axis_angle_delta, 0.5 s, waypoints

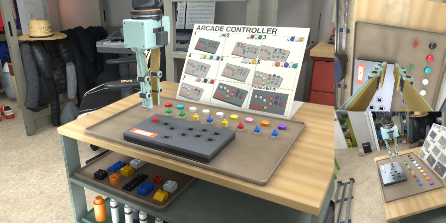R 802 296 87, 0 0 -100, 100 -1 0, 24. Camera 35 -286 418, 77 53 -36, 55 -83 -4

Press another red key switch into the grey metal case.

position: 8.4 9.1 -1.5; gripper: 2.7
